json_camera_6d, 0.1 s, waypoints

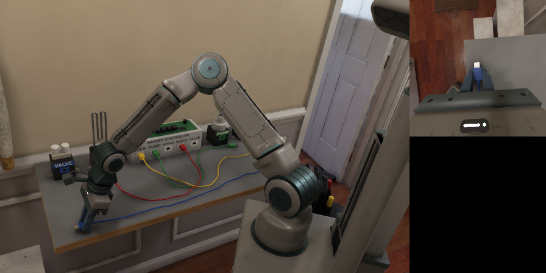R -344 249 1000, -40 86 30, -50 -48 72, 19. Base. Camera 779, 10 -86 -50
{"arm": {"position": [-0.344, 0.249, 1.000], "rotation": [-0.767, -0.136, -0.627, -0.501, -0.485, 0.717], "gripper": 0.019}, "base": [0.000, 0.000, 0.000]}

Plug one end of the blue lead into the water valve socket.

{"arm": {"position": [-0.348, 0.214, 0.994], "rotation": [-0.822, -0.196, -0.535, -0.384, -0.504, 0.774], "gripper": 0.001}, "base": [0.000, 0.000, -0.001]}
